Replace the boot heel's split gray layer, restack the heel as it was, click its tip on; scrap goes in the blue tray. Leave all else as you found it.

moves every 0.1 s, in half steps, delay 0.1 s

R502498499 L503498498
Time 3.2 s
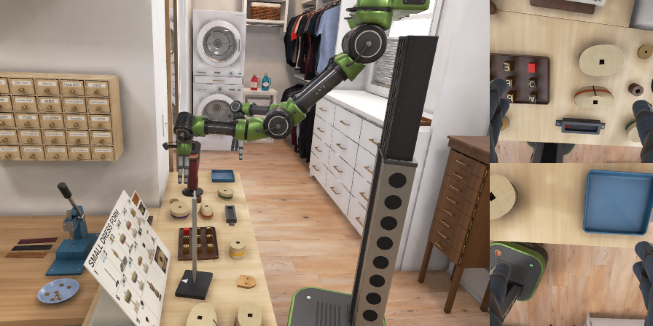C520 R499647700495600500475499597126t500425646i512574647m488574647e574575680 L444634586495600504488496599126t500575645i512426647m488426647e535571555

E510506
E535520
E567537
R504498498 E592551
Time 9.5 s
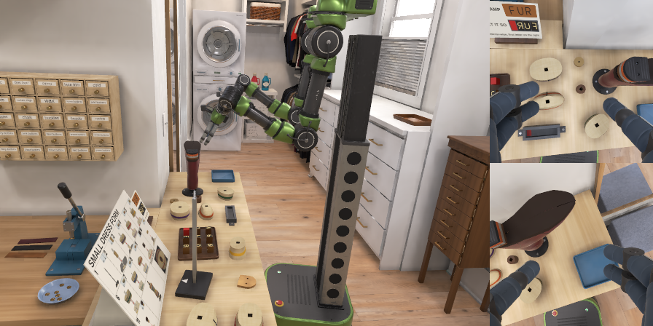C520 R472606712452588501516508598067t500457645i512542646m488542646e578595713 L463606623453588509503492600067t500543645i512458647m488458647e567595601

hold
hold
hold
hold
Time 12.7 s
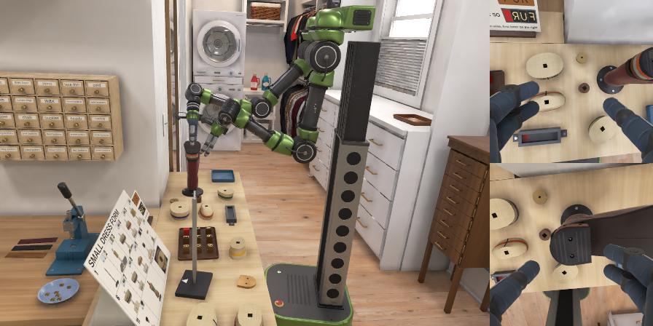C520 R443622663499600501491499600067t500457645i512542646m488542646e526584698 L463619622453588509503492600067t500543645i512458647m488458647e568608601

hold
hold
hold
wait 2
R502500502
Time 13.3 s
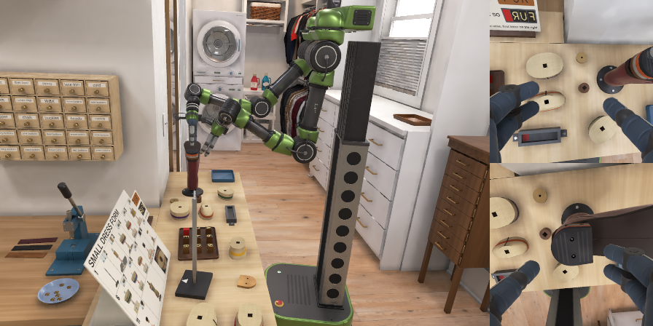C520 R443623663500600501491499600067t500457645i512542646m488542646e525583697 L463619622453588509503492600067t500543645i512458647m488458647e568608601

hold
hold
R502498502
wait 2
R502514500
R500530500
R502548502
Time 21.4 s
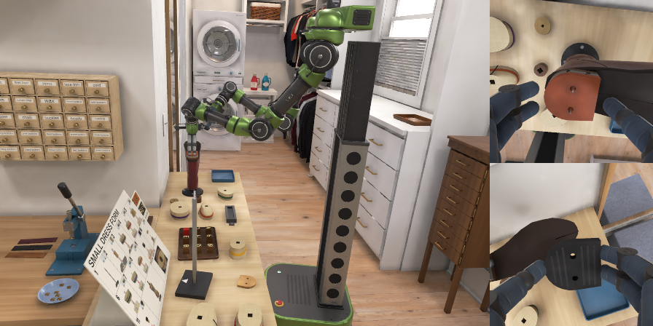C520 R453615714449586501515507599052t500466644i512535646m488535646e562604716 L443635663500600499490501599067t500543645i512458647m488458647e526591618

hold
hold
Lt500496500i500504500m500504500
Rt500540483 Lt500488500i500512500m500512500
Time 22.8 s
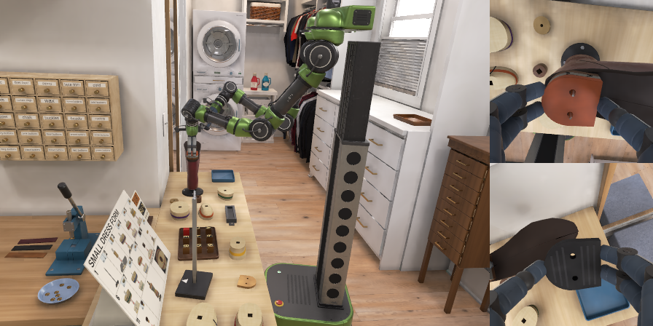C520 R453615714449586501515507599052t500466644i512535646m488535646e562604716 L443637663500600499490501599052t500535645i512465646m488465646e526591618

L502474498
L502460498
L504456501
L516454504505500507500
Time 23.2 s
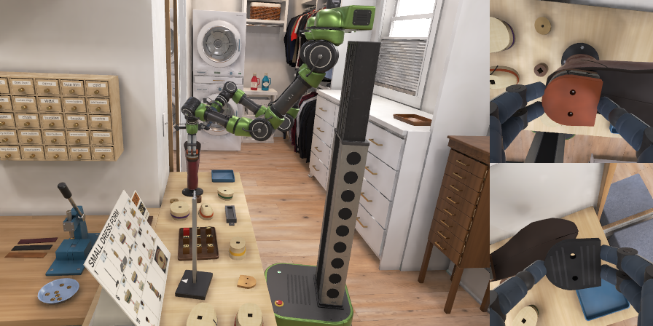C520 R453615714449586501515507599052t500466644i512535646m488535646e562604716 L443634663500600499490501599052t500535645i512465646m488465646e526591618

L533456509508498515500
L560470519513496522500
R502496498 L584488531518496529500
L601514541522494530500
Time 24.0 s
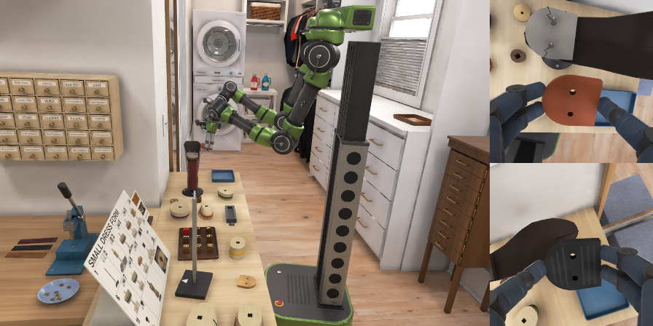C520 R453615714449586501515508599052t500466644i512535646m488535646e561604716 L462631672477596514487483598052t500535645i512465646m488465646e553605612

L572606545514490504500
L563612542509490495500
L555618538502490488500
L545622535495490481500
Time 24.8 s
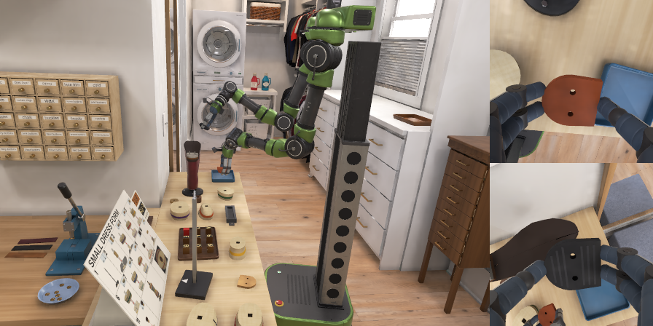C520 R453615714449586502515507599052t500466644i512535646m488535646e561604716 L481669685483598514475482595052t500535645i512465646m488465646e564607610

L509596509477494474500
L505574505483496481500
L504554501490498488500t500493499i500505500m500506500
L504530499t500498500i500502500m500502500
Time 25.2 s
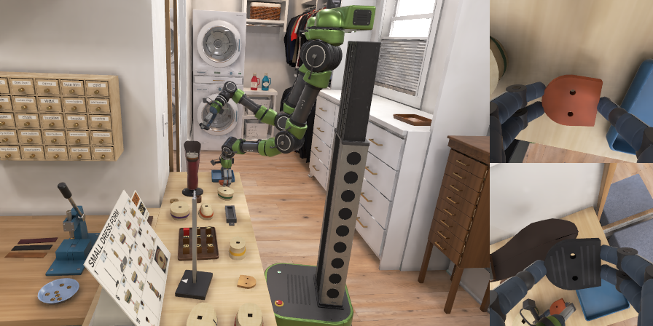C520 R453615715449586502516507599052t500466644i512535646m488535646e561604716 L483686687498600501470498595052t500535645i512465646m488465646e554604619

L502514498498500498500t500501500i500499500m500499500
Lt500502500i500498500m500498500
Lt500503500i500497500m500497500
Lt500504500i500496500m500496500
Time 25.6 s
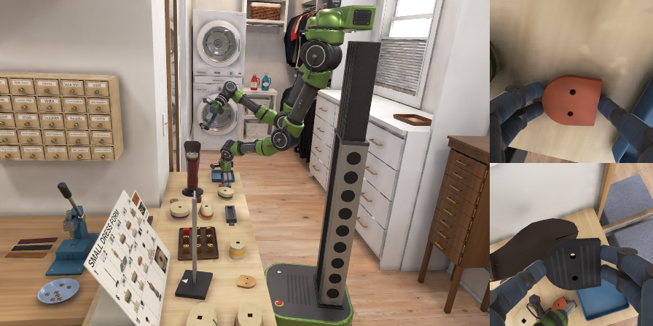C520 R453615714449586501515507599052t500466644i512535646m488535646e561604716 L483690687500600499470501595056t500536645i512464647m488464647e552603621

Lt500507500i500495500m500495500
Lt500507500
Lt500506500
hold
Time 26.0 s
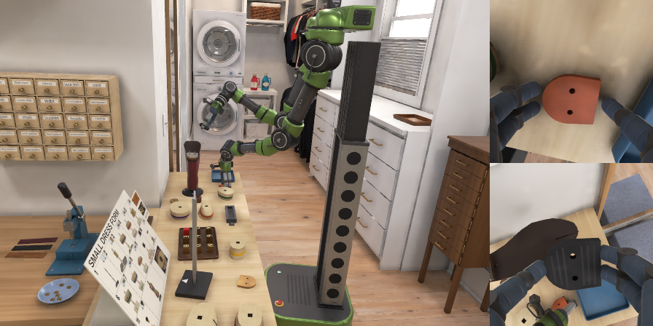C520 R453615714449586501515508599052t500466644i512535646m488535646e561604716 L483690687500600499470501595066t500542645i512459647m488459647e552603621

Lt500499500
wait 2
L502480498502500502500
L503458496503500505500
L503432494510502512500
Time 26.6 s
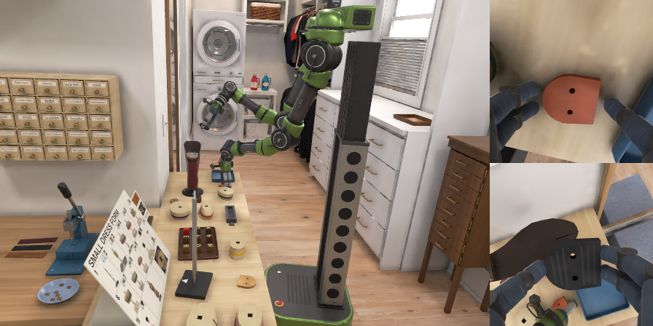C520 R453615714449586501515508599052t500466644i512535646m488535646e561604716 L483690687500600499470501595068t500543645i512459647m488458647e552603621

L501410492519504519500
L496392487524506528500
L490378482526508530500
L483372475524508532500
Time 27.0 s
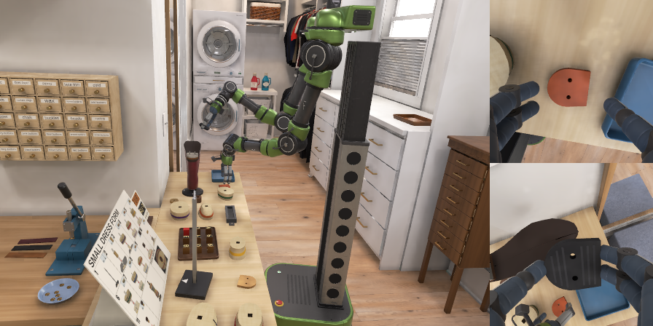C520 R453615715449586501515508599052t500466644i512535646m488535646e561604716 L483677687491599507472491595068t500543645i512459647m488458647e560606614

L474370472520510529500
Rt500540484i500464487m500463487 L466374467513510524500
L457376463505510519500
L448384458498510512500
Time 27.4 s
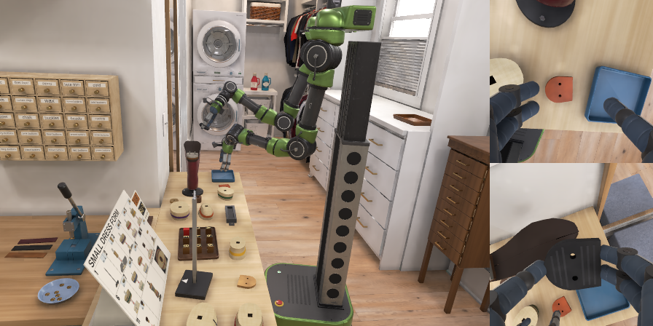C520 R453615714449586501515508599052t500466644i512535646m488535646e561604716 L479656683476595520479475595068t500543645i512458647m488458647e568608607

L438388455493510505500
L429398449486510496500
L419408448481508489500
L405424444477508480500
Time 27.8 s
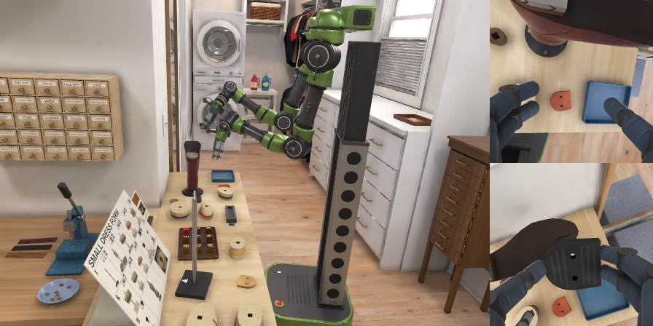C520 R453615714449586501515508599052t500466644i512535646m488535646e561604716 L469638676473594519486477596068t500543645i512458647m488458647e562607609

L395442444475508474500
L394470448476508468500
L403494457478506469500
L428518469482504473500
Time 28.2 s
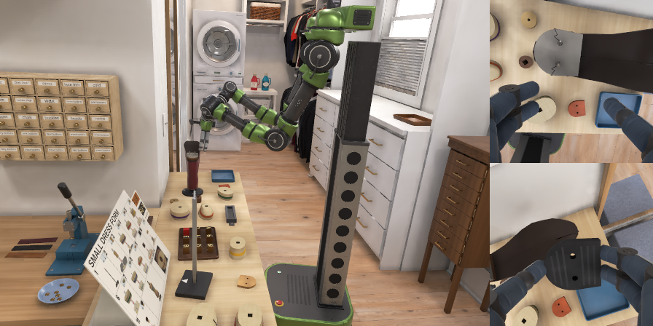C520 R453615714449586502515507599052t500466644i512535646m488535646e561604716 L453628667486599508489491599068t500543645i512458647m488458647e540600615

L454530481487502480500
R504498499 L481526489
L495514495497500495500
hold
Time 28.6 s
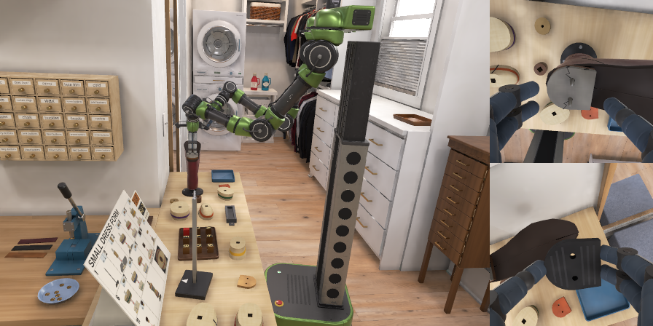C520 R453615714449586502515507599052t500466644i512535646m488535646e561604716 L443632663500600499490501599068t500543645i512458647m488458647e526591618

L500500498500500500500
hold
hold
hold
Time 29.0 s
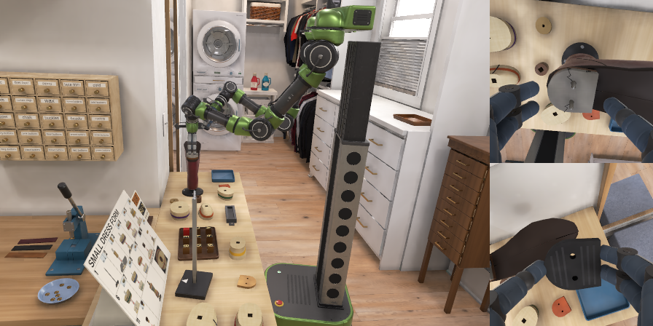C520 R453615714449586501515507599052t500466644i512535646m488535646e561604716 L443633663500600499490501599068t500543645i512458647m488458647e526591618

L502512500
L504526501
L504534501
L504532501
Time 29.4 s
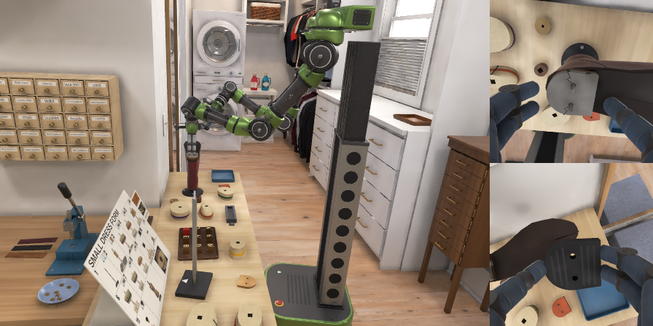C520 R453615714449586501515507599052t500466644i512535646m488535646e561604716 L443634663500600499490501599068t500543645i512458647m488458647e526591618

L502520498
L502510498
hold
Lt500496500i500504500m500504500
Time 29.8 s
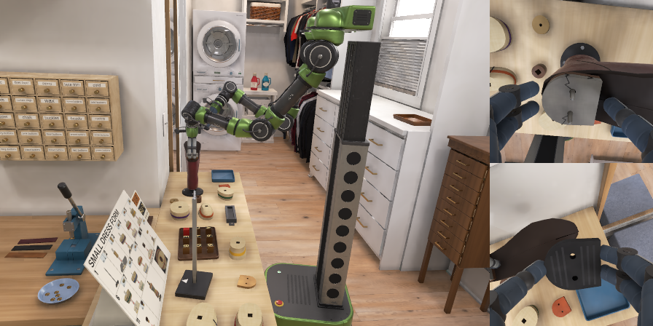C520 R453615714449586501515507599052t500466644i512535646m488535646e561604716 L443639663500600499490501599068t500543645i512458647m488458647e526591618

Lt500488500i500512500m500512500
Lt500488500i500512500m500512500
Lt500499500i500501500m500501500
Lt500497499i500501499m500501499
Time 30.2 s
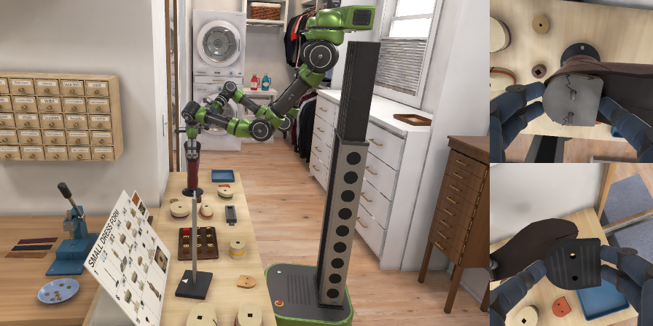C520 R453615714449586501515507599052t500466644i512535646m488535646e561604716 L443639663500600499490501599053t500536646i512466647m488465647e526591618

Lt500493499i500504499m500504499
Lt500491498i500506499m500506499
Li500506499m500506499
Lt500491499i500508499m500508499
Lt500492499i500509499m500509499
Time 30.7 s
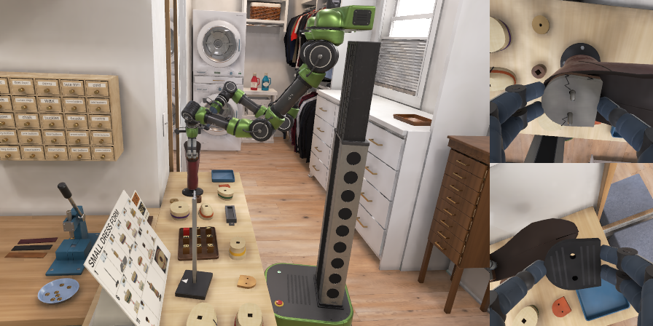C520 R453615714449586501515507599052t500466644i512535646m488535646e561604716 L443639663500600499490501599053t500535645i512465646m488465647e526592618

hold
hold
L502482498
L502466498
L502450498
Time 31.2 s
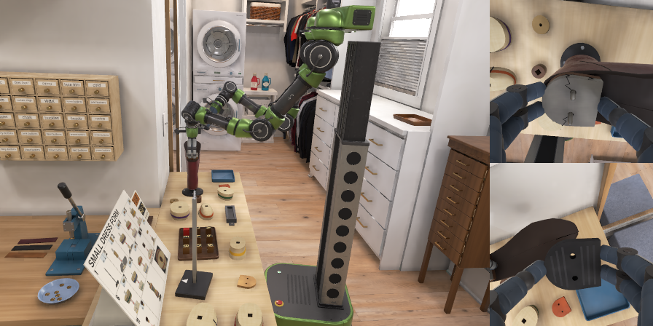C520 R453615714449586501515507599052t500466644i512535646m488535646e561604716 L443638663500600499490501599052t500535645i512466646m488466647e526592618

L504442501502500502500
L514442504506502511500
L529446508511504522500
L554464520515506533500
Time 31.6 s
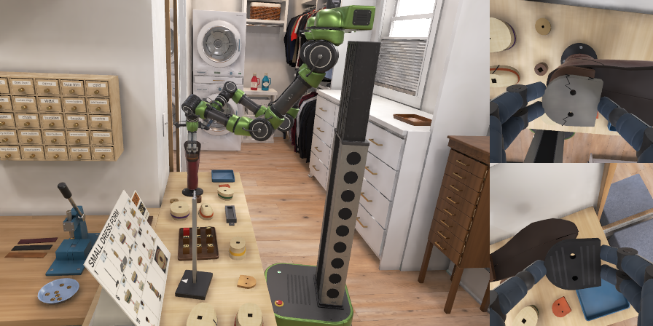C520 R453615714449586501515507599052t500466644i512535646m488535646e561604716 L443630663498600500490500599052t500535645i512466646m488466647e526591618

L572482531520508539500
L584504547522510542500
L587522557524514540500
L585540571525516536500
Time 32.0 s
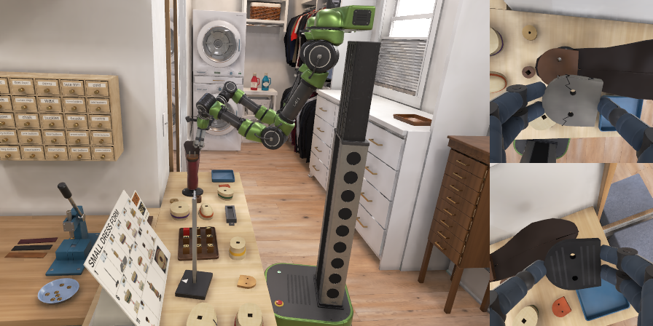C520 R453615714449586501515508599052t500466644i512535646m488535646e561604716 L452626668479597510495488599052t500535645i512466646m488466647e542600615

L583556581526520532500
L576570588521522525500
L569578593517522519500
L560584598510524512500
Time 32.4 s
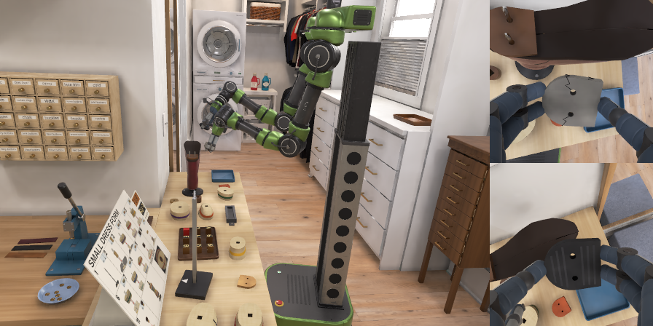C520 R453615714449586501515507599052t500466644i512535646m488535646e561604716 L465634681463589526509476597052t500535645i512466646m488466647e559606610

L552588599505524507500
L544590599497522504500
L538594601492522503500
L532596600485518504500
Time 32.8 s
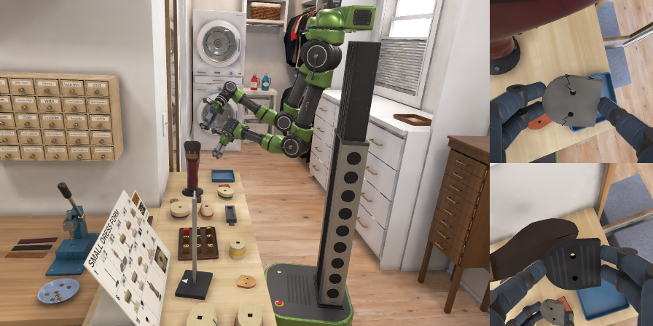C520 R453615714449586502515507599052t500466644i512535646m488535646e561604716 L474648697462586534523473594052t500535645i512466646m488466647e561606612

Rt500540485m500463486 L526600597481516507500
L521602592478514513500
L518606585475510517500
L514604569475506519500
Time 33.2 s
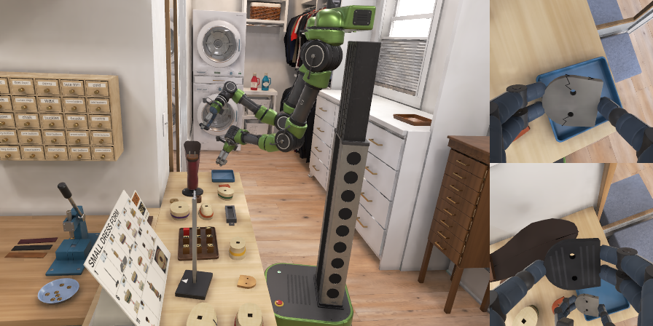C520 R453615714449586502516507599052t500466645i512534646m488535646e561604716 L478665714462588529532483593052t500535645i512466646m488466647e555603622

L511596550479504517500
L506580527486502512500
L504562511t500493499i500506499m500506499
L504538501t500498500i500502500m500502500
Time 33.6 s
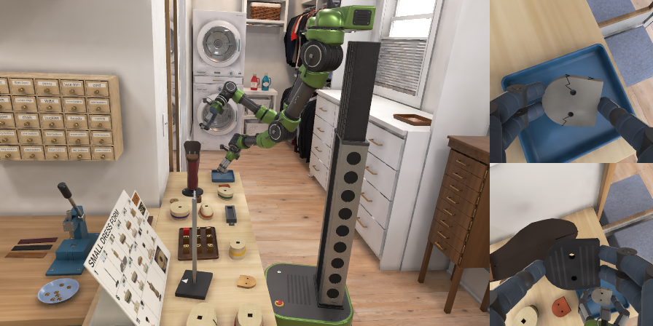C520 R453615715449586501516508599052t500465645i512534646m488534646e561604716 L479681723454587519536498593052t500535645i512466646m488466647e548597636

Lt500501500i500499500m500499500
Lt500502500i500498500m500498500
L503498496500500500500t500503500i500497500m500497500
Lt500504500i500496500m500496500
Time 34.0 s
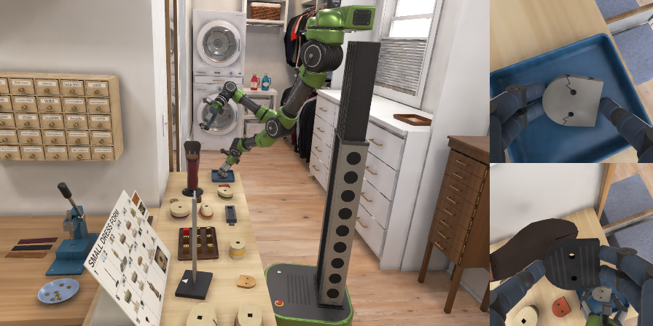C520 R453615714449586501515508599052t500465645i512534646m488534646e561604716 L479686724454587518536500593055t500537645i512464647m488464647e546594639

Lt500506500i500494500m500494500
Lt500504500
Lm500497500
Lt500501500
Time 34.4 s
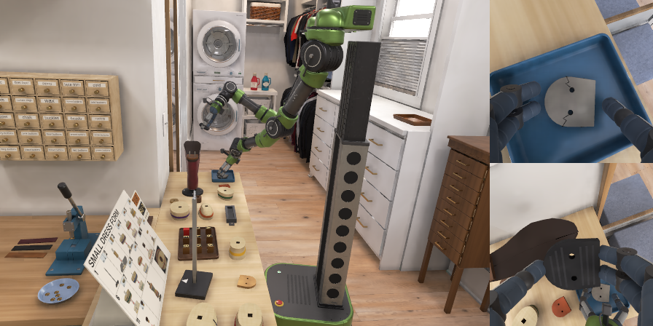C520 R453615715449586501515508599052t500465645i512534646m488534646e561604716 L479686724454587518536500593066t500542645i512459647m488459647e546594639

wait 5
L503496496
hold
hold
hold
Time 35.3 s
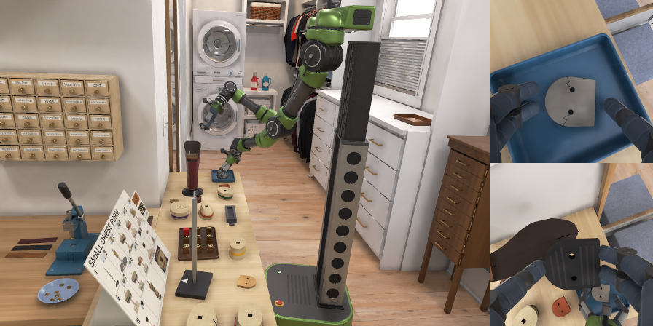C520 R453615715449586501515508599052t500465645i512534646m488534646e561604716 L479686724454587518536500593068t500543645i512458647m488458647e546595639

L502480498
L501460496
L500436488504498499500
L498418469508496497500
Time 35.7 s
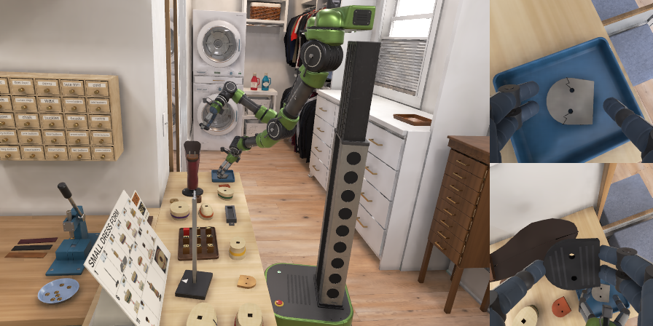C520 R453615715449586501515508599052t500465645i512534646m488534646e561604716 L479683723454587518536500593068t500543645i512458647m488458647e548596637

L500410433515494494500
L501406397520492491500
L502416363520488491500
L505428343518486490500
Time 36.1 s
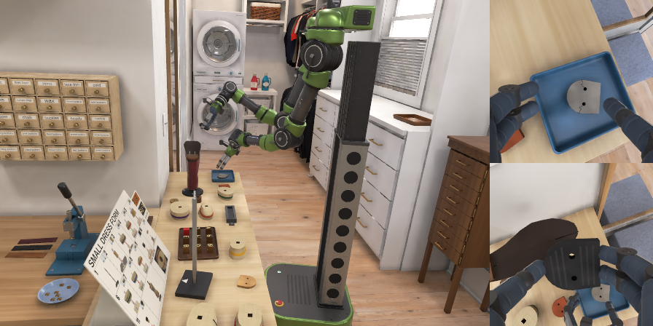C520 R453615715449586501515508599052t500465645i512534646m488534646e561604716 L479669713456587524533491594068t500543645i512458647m488458647e555603625

L505444329514484490500
L502458324509482491500
L500470322507478493500
L496478322503476494500
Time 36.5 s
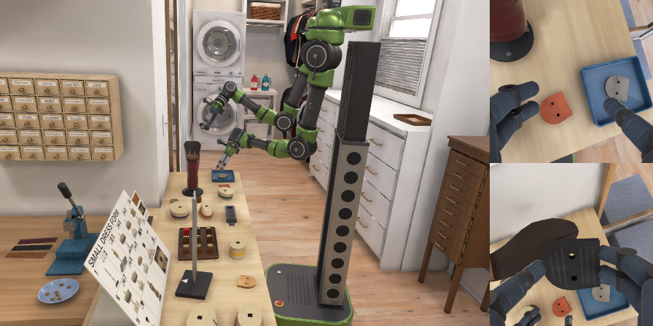C520 R453615714449586501515508599052t500465645i512534646m488534646e561604716 L479660686459587527523482596068t500543645i512458647m488458647e568608607

L496484320501474494500
L496488320499472494500
L498492320497470495500
L500496320497466495500
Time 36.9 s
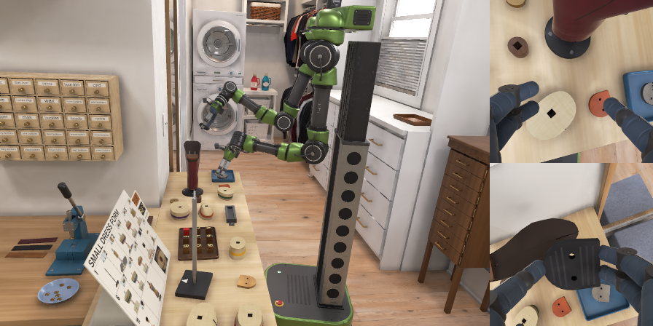C520 R453615714449586501515508599052t500465645i512534646m488534646e561604716 L478657657458588522509480598068t500543645i512458647m488458647e580608600

L502498318496464497500
L506500319494464497500
L510500320494462497500
L514500320492462497500
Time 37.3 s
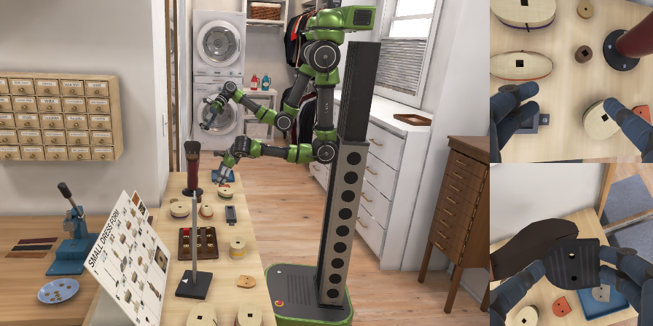C520 R453615714449586501515508599052t500465645i512534646m488534646e561604716 L479656624457590511487482597068t500543645i512458647m488458647e591607601

L518502321492460497500
L522502321492458497500
L528502320494458497500
L534504321494458497500
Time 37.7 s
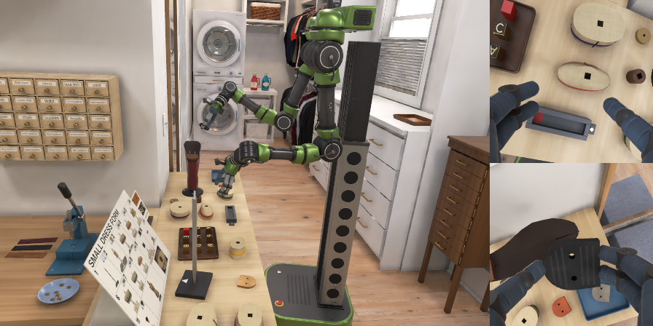C520 R453615714449586501515508599052t500465645i512534646m488534646e561604716 L481656598457590500468485594068t500543645i512458647m488458647e594607605

L540504322494458497500
L544504325492456497500
L548506325495456495500
L552508326495456495500
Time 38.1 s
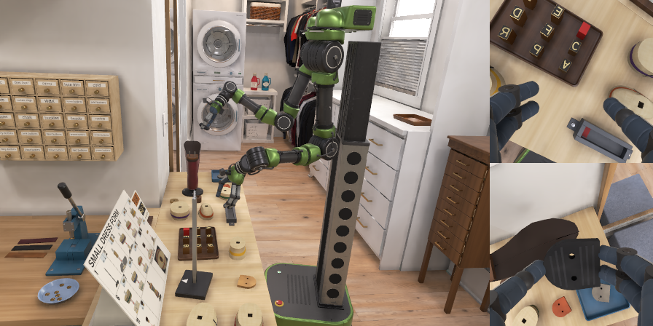C520 R453615714449586501515507599052t500465645i512534646m488534646e561604716 L487657570460591489447487584068t500543645i512458647m488458647e591607609

L554510326497456493500
L556514326499456494500
L556520326501456492500
L558526329503454490500
